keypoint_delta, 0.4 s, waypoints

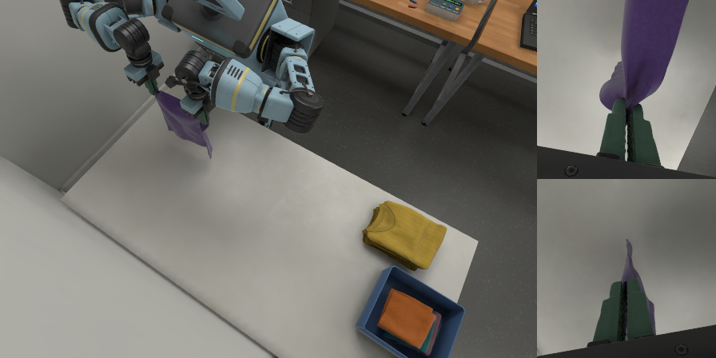R -381 819 698, -4 100 -6, 55 7 83, 4. L -200 820 582, -2 100 -5, 55 5 84, 5. Base. Camera 1898, 1 91 41, 100 -1 0

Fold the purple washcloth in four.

R501500500502500504497499497 L501500500497500496502500504 B498524500
